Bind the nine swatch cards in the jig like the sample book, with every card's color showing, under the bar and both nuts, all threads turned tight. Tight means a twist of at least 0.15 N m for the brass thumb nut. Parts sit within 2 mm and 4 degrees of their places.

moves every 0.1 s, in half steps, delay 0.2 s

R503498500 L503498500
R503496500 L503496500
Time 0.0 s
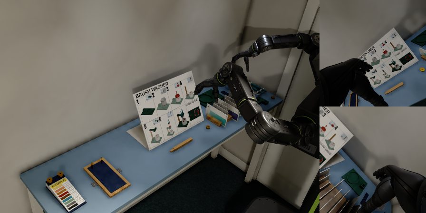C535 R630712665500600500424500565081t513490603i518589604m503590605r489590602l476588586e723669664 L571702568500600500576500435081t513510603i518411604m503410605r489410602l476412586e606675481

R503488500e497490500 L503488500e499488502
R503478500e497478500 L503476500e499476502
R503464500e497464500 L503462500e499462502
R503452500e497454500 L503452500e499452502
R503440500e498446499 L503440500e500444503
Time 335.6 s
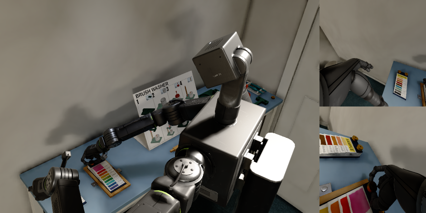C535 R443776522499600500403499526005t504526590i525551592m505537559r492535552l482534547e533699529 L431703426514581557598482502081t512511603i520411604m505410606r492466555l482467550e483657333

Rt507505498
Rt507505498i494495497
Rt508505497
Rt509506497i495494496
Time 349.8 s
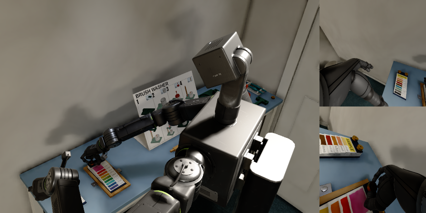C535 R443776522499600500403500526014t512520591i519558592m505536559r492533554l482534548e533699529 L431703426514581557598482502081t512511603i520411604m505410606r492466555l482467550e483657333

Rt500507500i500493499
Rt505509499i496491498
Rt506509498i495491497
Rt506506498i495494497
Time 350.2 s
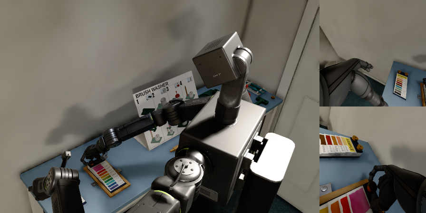C535 R443776522499600500403499526006t503526591i526552591m505536559r492533554l482534548e533699529 L431703426514581557598482502081t512511603i520411604m505410606r492466555l482467550e483657333

Rt506505498
Rt507505498i495495497
Rt508505498i495495497
Rt509505497i495495497
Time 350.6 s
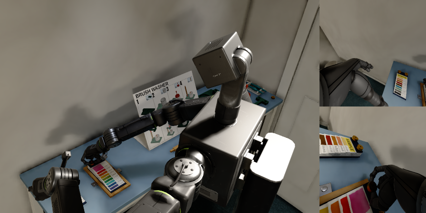C535 R443776522499600500403499526005t505526591i523551592m505536559r492533554l482534548e533699529 L431703426514581557598482502081t512511603i520411604m505410606r492466555l482467550e483657333

Ri495494497
Rt508506497i496493497
hold
Rt505507497i499493497
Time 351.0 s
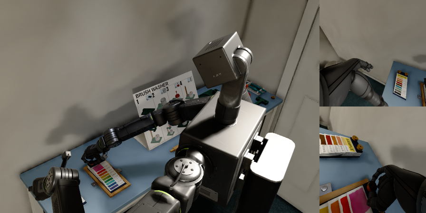C535 R443776522499600500403499526008t511524591i517554592m505536559r492533554l482534548e533699529 L431703426514581557598482502081t512511603i520411604m505410606r492466555l482467550e483657333

Rt503499499i499502499
Rt502497499i499505499
Rt500497499
Rt495499500i504502500
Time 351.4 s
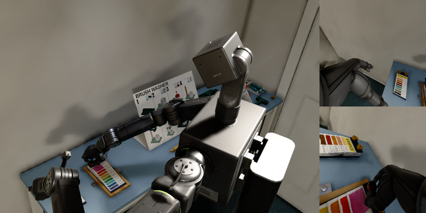C535 R443776522499600500403499526010t515522591i514555592m505536559r492533554l482534548e533699529 L431703426514581557598482502081t512511603i520411604m505410606r492466555l482467550e483657333

Rt490501500i510499500
Rt487502500i512496500
Rt491504500i508495500
Rt497506499i502494499
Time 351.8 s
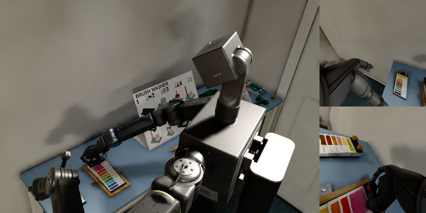C535 R443776522499600500403499526013t509521591i521558592m505536559r492533554l482534548e533699529 L431703426514581557598482502081t512511603i520411604m505410606r492466555l482467550e483657333

Rt503508499i497492498
Rt506509498i495491497
Rt507506499
hold
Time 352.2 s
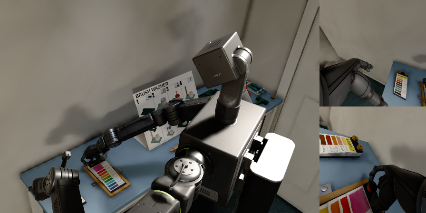C535 R443776522499600500403499526004t504527590i525551591m505536559r492533554l482534548e533699529 L431703426514581557598482502081t512511603i520411604m505410606r492466555l482467550e483657333

Rt507505498i495495497
Rt507505498i494495497
Rt508505497i494495497
Rt509505497i495494497
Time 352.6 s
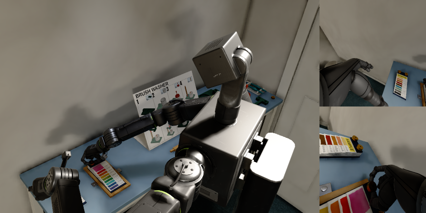C535 R443776522499600500403499526005t506526591i523552592m505536559r492533554l482534548e533699529 L431703426514581557598482502081t512511603i520411604m505410606r492466555l482467550e483657333

Rt509506497i496494497
Rt508506497i497493497
hold
Rt503499500i498501500
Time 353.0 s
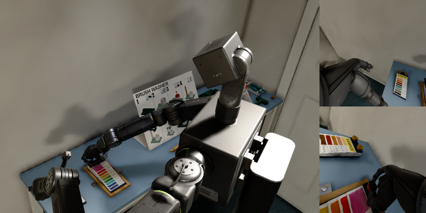C535 R443776522499600500403499526008t512524591i517554592m505536559r492533554l482534548e533699529 L431703426514581557598482502081t512511603i520411604m505410606r492466555l482467550e483657333

Rt503497499i499504500
Rt502497499i499504500
Rt498498499i502503499
Rt492500500i507500500
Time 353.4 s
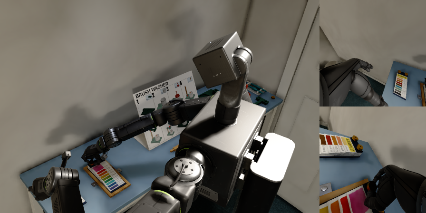C535 R443776522499600500403499526012t515522591i515557592m505536559r492533554l482534548e533699529 L431703426514581557598482502081t512511603i520411604m505410606r492466555l482467550e483657333

Rt488502500i511497500
Rt488503500i510496500
Rt494505500i505495500
Rt501507499i499493498
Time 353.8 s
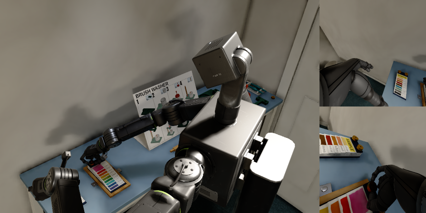C535 R443776522499600500403500526012t506521590i523557592m505536559r492533554l482534548e533699529 L431703426514581557598482502081t512511603i520411604m505410606r492466555l482467550e483657333

Rt506509498i495491497
Rt507507498i495492497
Rt506505499
Rt507505499i496494498
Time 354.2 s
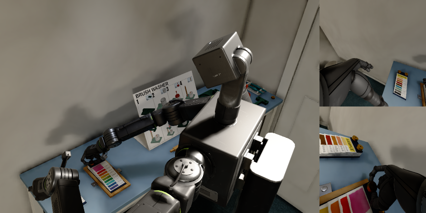C535 R443776522500600500403500526004t504527590i525551591m505536559r492533554l482534548e533699529 L431703426514581557598482502081t512511603i520411604m505410606r492466555l482467550e483657333

Rt507505498i495494497
Rt508505498i494495497
Rt509505497i494494496
Rt509506497i495494497
